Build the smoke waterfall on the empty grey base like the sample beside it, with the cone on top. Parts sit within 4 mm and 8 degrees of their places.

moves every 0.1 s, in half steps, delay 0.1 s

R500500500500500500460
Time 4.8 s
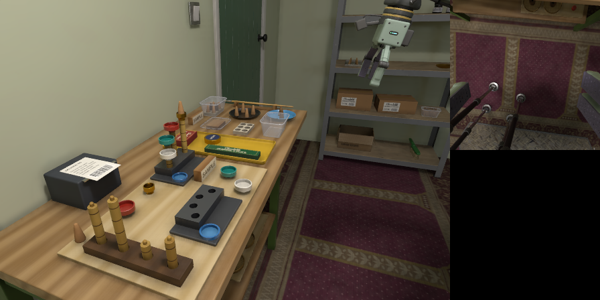C526 R592544437478598501529506595120e690516437

R488500489502500501460
R468500475501498503460
R442500455502498505460
R423500440503498508460e441464528
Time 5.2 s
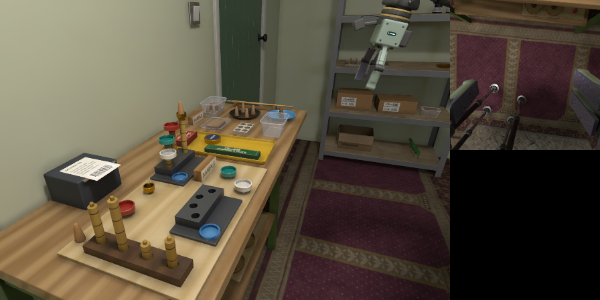C526 R586544432476597501528506596097e686513439

R411500429504498509460e415482551
R408500426503498511460e393500564
R409500428502496510460e382506563
R411500429502496510460e370508557
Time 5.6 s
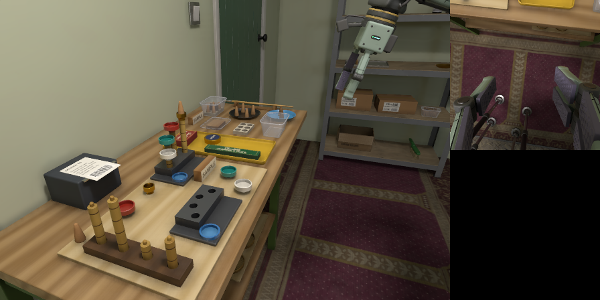C526 R568544418471596504527505596060e666510450

R406500425503496511467e360502545
R410500426503498511500e363502531
R408498426503498511500e358504519
R407498427503498511500e359506508
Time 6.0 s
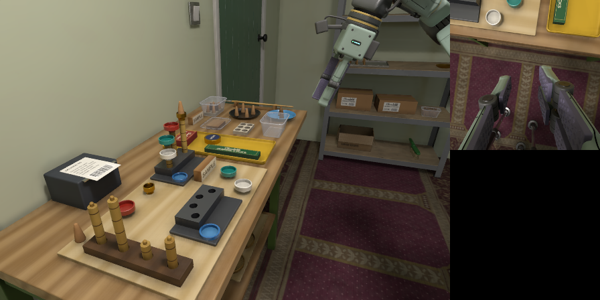C526 R549544402464593505524504597027e636510457

R408500430503498511500e363506495
R407498427503498513500e359514486
R410500426503496511500e370510473
R409500428503496511500e384500463
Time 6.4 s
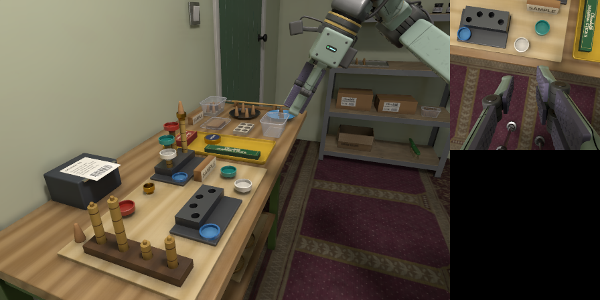C526 R528544386457590507522503598028e608511454

R407500427503498511500e384506454
R409500428503498511500e395506450
R410500431503498511500e407504445
R410498431503498511500e407514441
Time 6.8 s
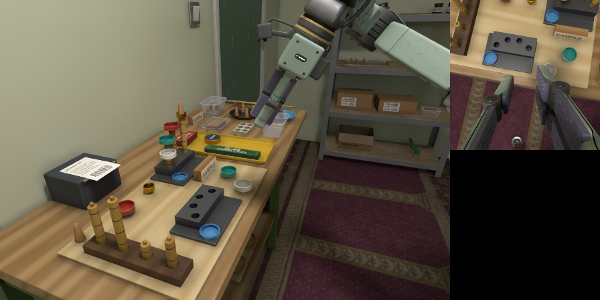C526 R511544373452587508520502598028e586511443

R407498427503496511500e410516435
R407500427503496511500e423504431
R408500430503498511500e436496429
R408500430503498511500
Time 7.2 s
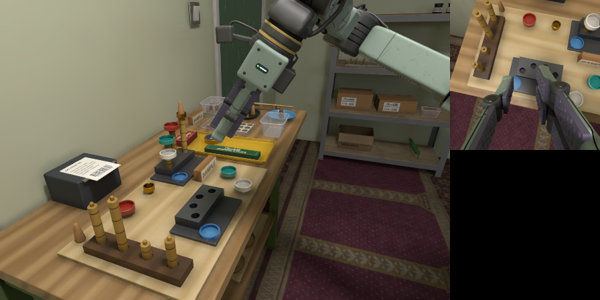C526 R493544358447584509518501598028e569513429

R409500433503498511500e442506425
R409498433503496513500e437528422
R426500444502498510500e450530436
R444502460503498508500e467518451
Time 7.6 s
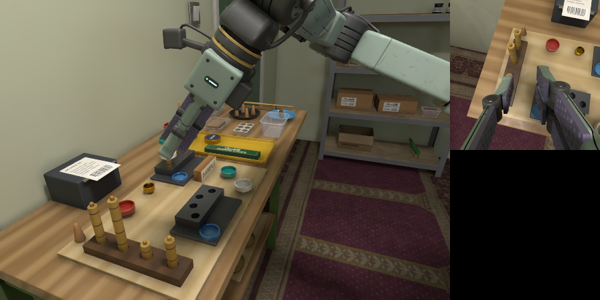C526 R475544344441580510517500599028e557516413

R467500481
R485500494
hold
hold
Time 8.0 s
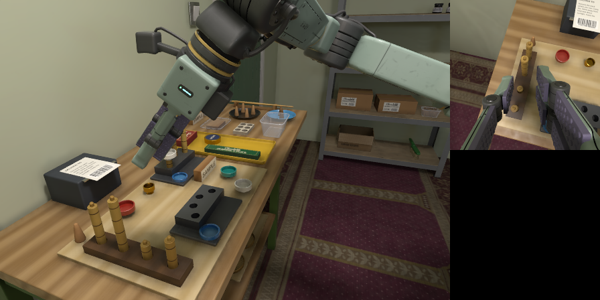C526 R471544341440579510516500599028e555517409

hold
hold
R492522498
R485550494
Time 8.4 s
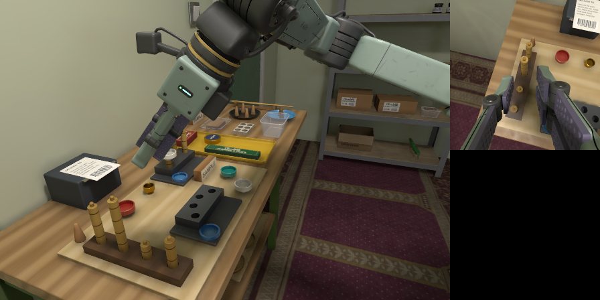C526 R470545341439579510516500599028e555517409

R477582493
R475598492
R478606491
R483602494
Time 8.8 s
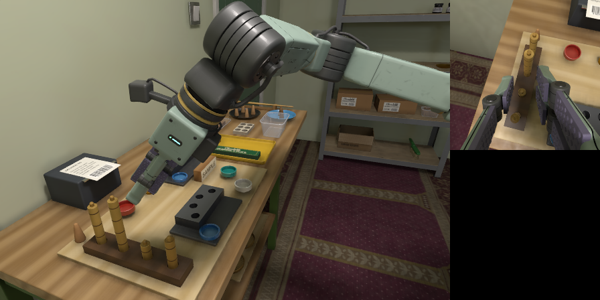C526 R466564339440579510516500599028e551526408

R490578497
R496554498
R501526498
hold
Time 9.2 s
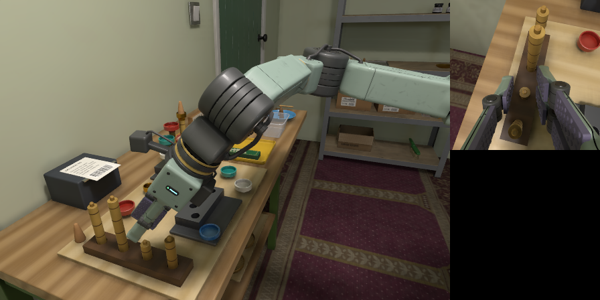C526 R464576339439579510516500599028e550532409

hold
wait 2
R499516502
R499530502
R499536502
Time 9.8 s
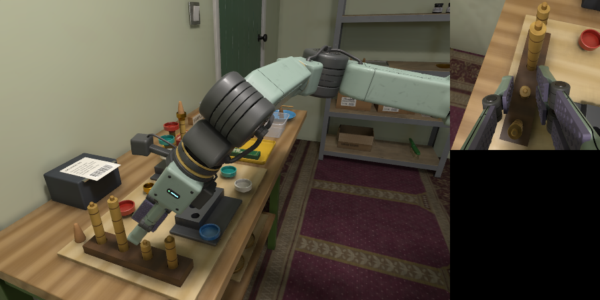C526 R464578339439579510516500599028e550533409

R500530500500500500493
R501520498
R501510498
R500504500
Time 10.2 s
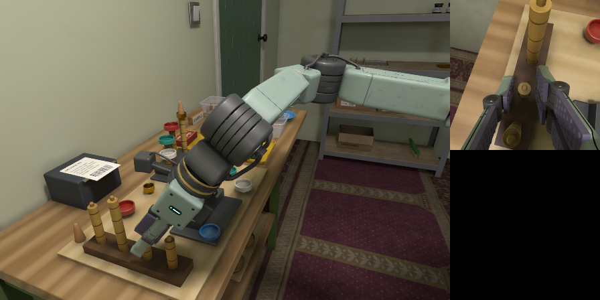C526 R464583339439579510516500599021e550536409

hold
R500502500500500500490
R500500500
hold
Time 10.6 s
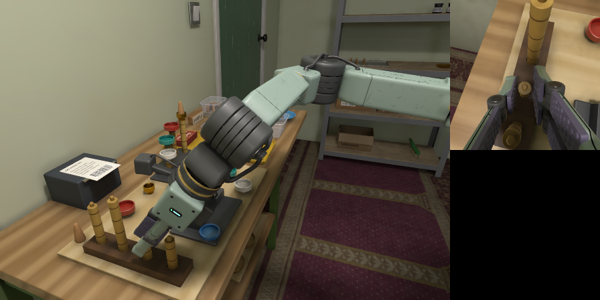C526 R464584339439579510516500599015e550536409

hold
hold
hold
R500484500
R501464503
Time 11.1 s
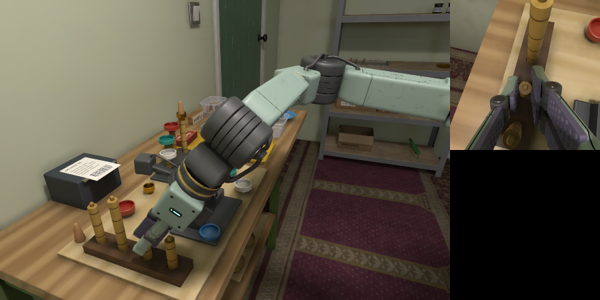C526 R464583339439579510516500599015e550535409

R512448515
R527446534
R548456561
R560472576
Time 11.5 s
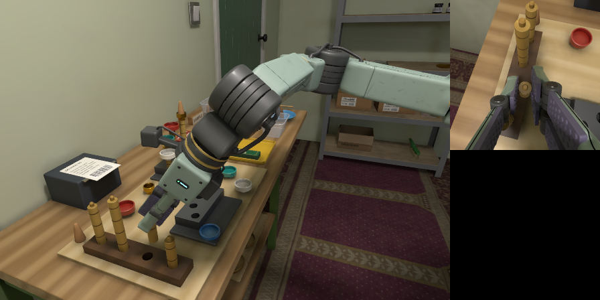C526 R470572346439579510516500599015e554530416

R563494582
R561512579
R543528556
R525534531
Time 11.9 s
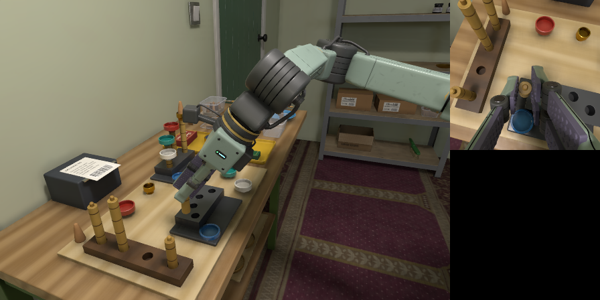C526 R481573361439579510516500599015e565530432

R509524509
R503510504
hold
hold
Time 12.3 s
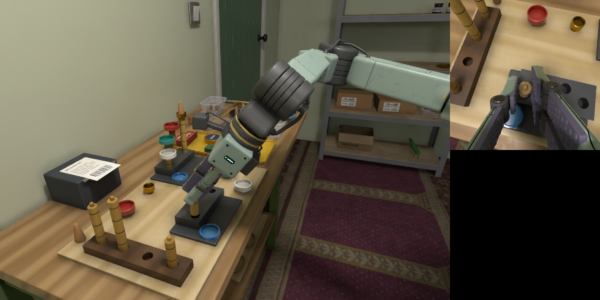C526 R483576362439579510516500599015e566532433

R500502500
R500504500
R499508502
R499512502
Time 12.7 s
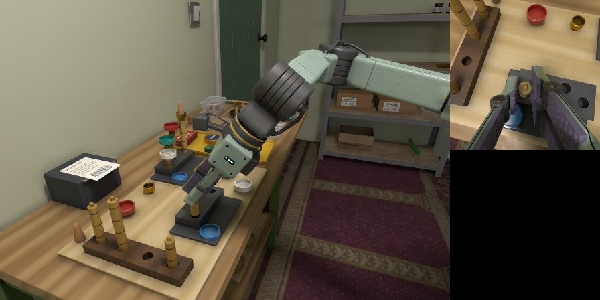C526 R483577362439579510516500599015e566532433

R500512500
R500512500
R500512500
R500512500
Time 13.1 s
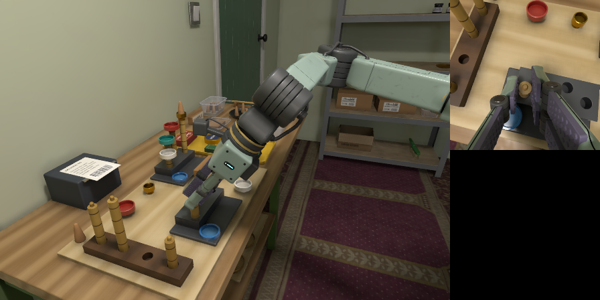C526 R482580362440579510516500599015e566533434

R500512500
R500512500
R500512500
hold
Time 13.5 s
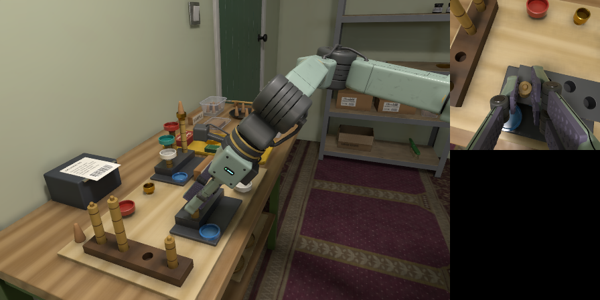C526 R482582362439579510516500599015e566534434

R500504500500500500510
R500502500500500500508
hold
hold
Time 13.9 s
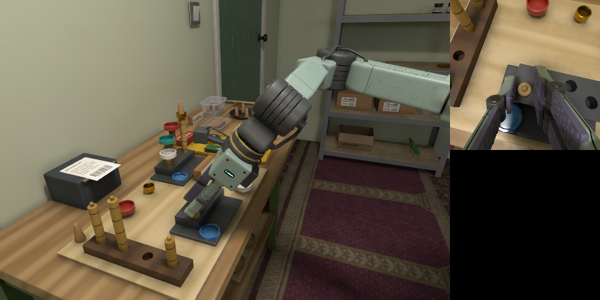C526 R482583362439579510516500599023e566535434

hold
hold
R500478500
R502454496
R498436483
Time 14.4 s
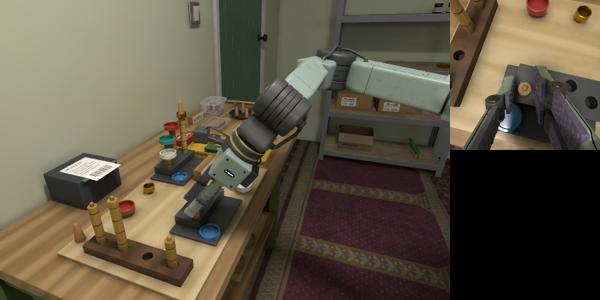C526 R482580362439579510516500599023e566533434

R491436464500500500505
R484448435
R479462410
R476484398
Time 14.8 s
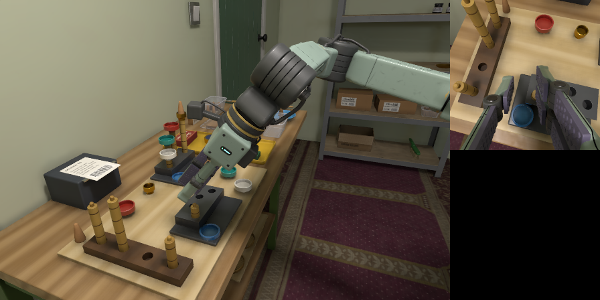C526 R480568353440579510516500599028e559527423

R477498405
R484512431500500500500
R491518457
R496516482
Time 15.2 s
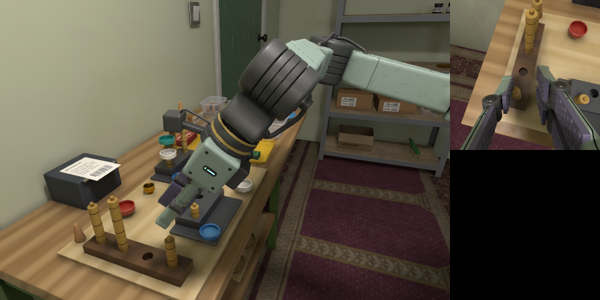C526 R476568335440579511516499599028e552527410

hold
hold
hold
R500518500
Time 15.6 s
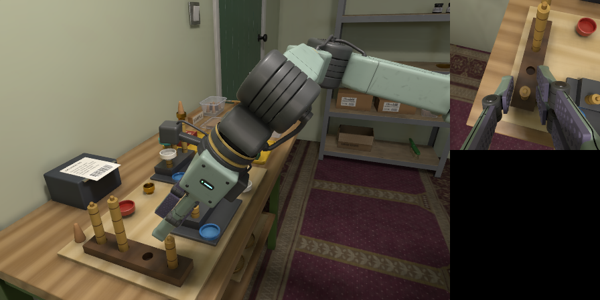C526 R476570334440579510516500599028e552527409

R500536500
R500548500
R500546500
R500538500
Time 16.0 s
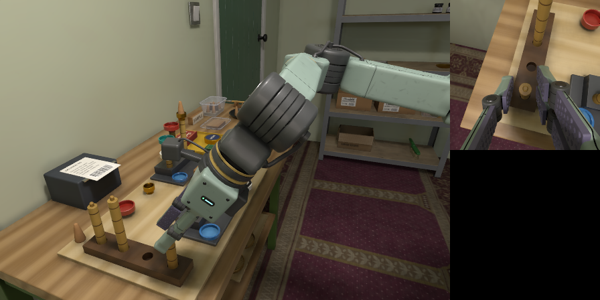C526 R476578334440579510516500599028e551531410

R500526500500500500493
R500516500
hold
hold
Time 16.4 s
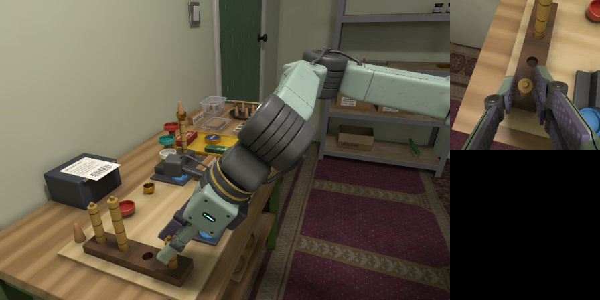C526 R476582334440579510516500599021e551533410

R500500500500500500489
hold
hold
hold
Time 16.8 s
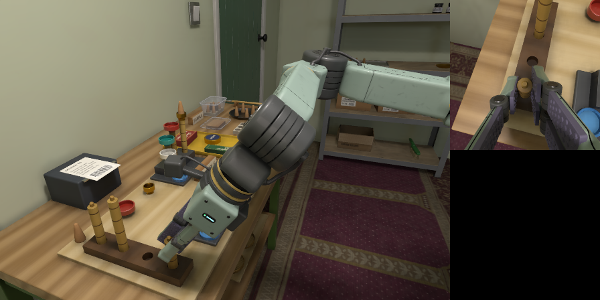C526 R476582334440579510516500599015e551533410

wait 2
R500482500
R500462504
R504442522500504500500
R506436546500510500500
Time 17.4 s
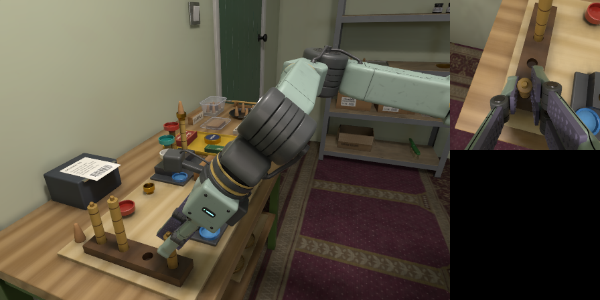C526 R476577335440579510516500599015e552530411

R510436573500516500500
R510448593500520500500
R513466606500522500500
R515486611498524499500
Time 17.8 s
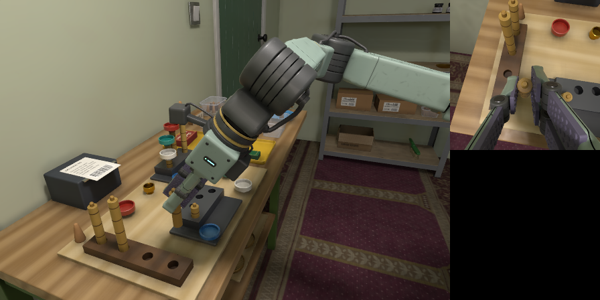C526 R478565350441579517527500596015e558524421

R513518597500520500500
R509546579500516500500
R506556546501510498500
R502548521501506498500
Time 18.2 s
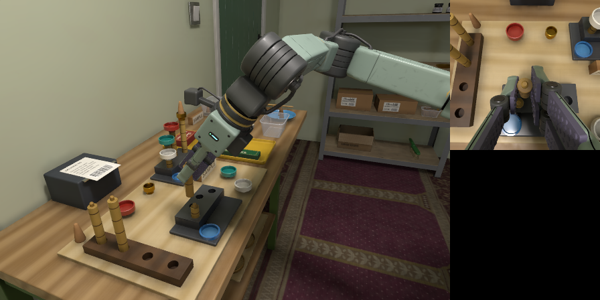C526 R481570369444579524540501592015e564527430

R501528503
hold
hold
hold
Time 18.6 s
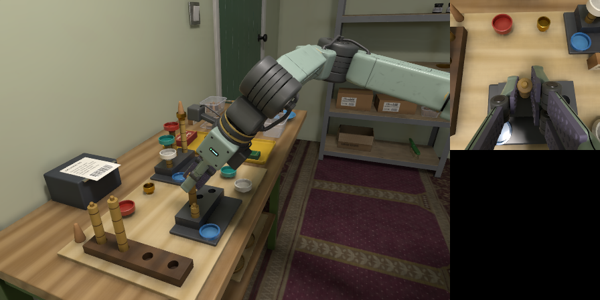C526 R481575370444579525541500591015e564529430

R500502500
R499506502
R499510502
R500512500
R500512500
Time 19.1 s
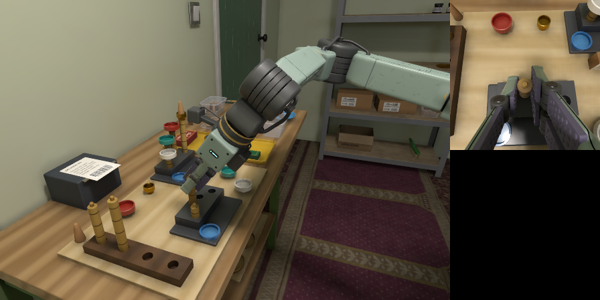C526 R481577370444579525541500591015e564530431

R500512500
R500512500
R500512500
R500512500
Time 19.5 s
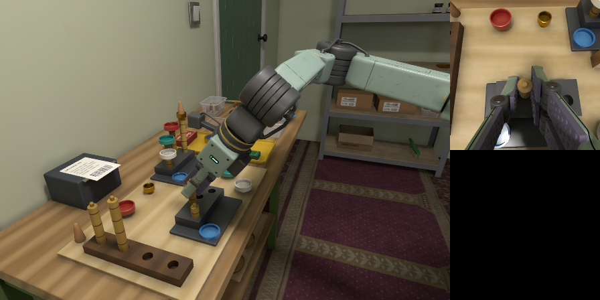C526 R481579370444579525541500591015e564531431

R500512500
R500508500
R500504500
R500502500500500500510
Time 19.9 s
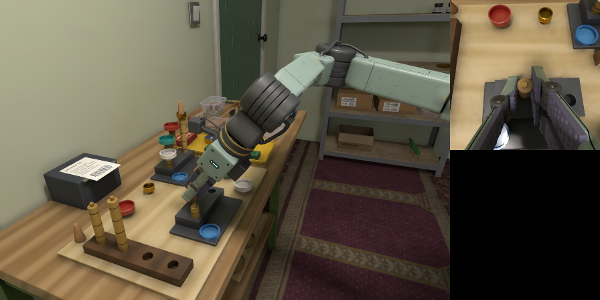C526 R481581370444579525541500591015e564532431

R500502500500500500509
hold
hold
hold
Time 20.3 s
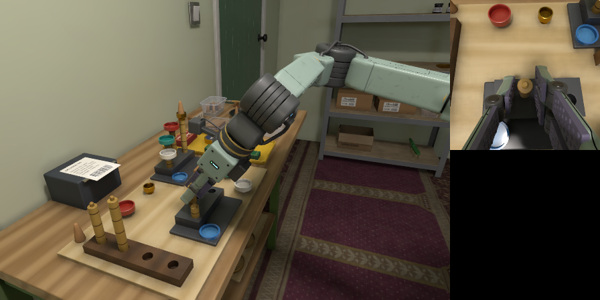C526 R481581370444579525541500591024e564532431

hold
R500478500
R500454500
R500436500
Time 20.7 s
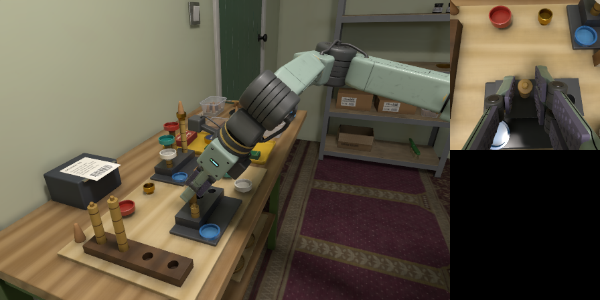C526 R481577370444579525541500591024e564530431

R495434497
R471438483500496500500
R445446467500492500504
R422460455500490500500
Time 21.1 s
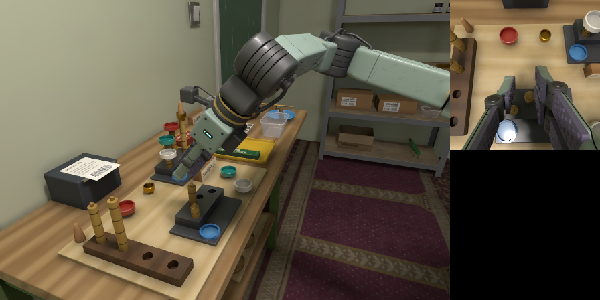C526 R475564367444579523539500592024e562524426

R410472452501488503500
R405486449501488503500
R404494446501488503500
R404502446501488503500
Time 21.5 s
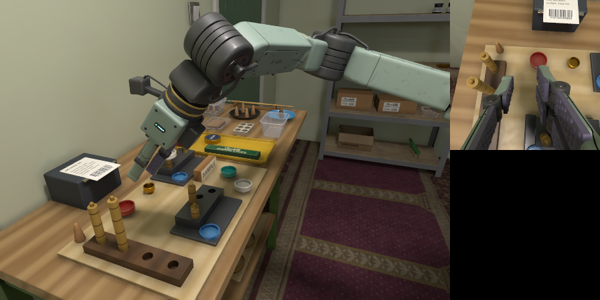C526 R456560356442579519531500595028e553525410

R414508453501488503500
R433516463501490503500
R456520475
R480516490
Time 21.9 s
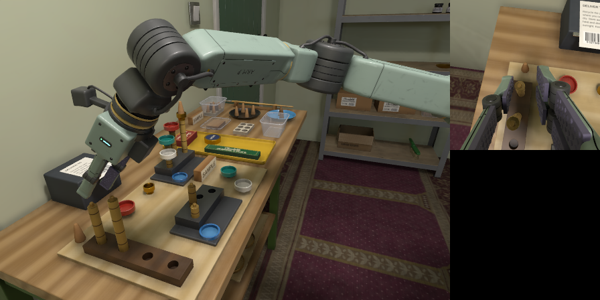C526 R442563349441579516525499597028e547528396

R494506499501498503500
hold
hold
R498518499
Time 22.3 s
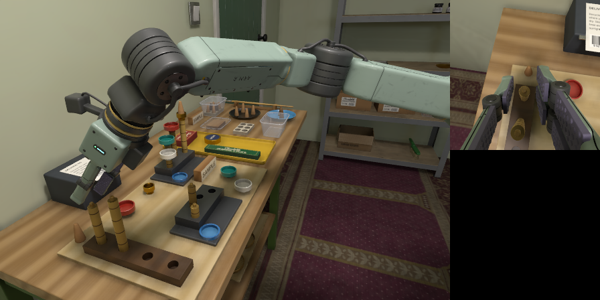C526 R441564348440578516524499597028e547528396

R498536499
R498548499
R500546500
R502538501
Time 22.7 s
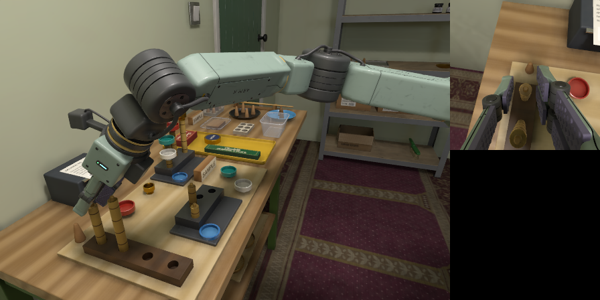C526 R441572348440578516524499597028e546532397

R500526500500500500493
R500516500
R500508500
hold
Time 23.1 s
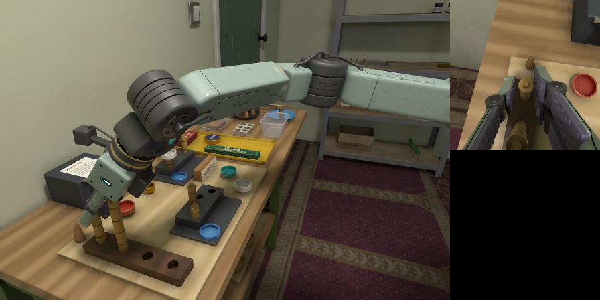C526 R441576348440578516524499597021e546534398

hold
R500500500500500500490
hold
hold
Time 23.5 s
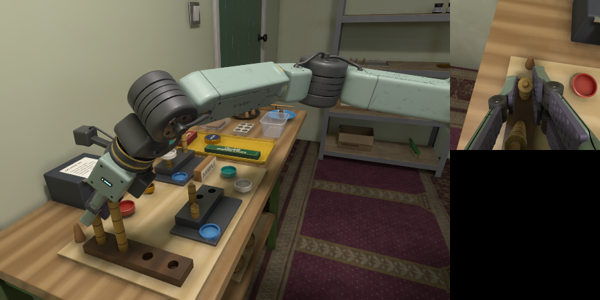C526 R441576348440578516524499597015e546534398

hold
hold
R500500500500500500495
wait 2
R500482500
R502464501
R515444510500492500500
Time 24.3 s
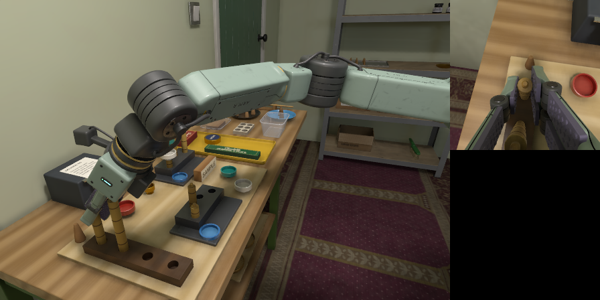C526 R441574348440578516524499597015e546532398

R529436522500484500500
R548432538498474499500
R560436545498466499500
R566444550500464500500
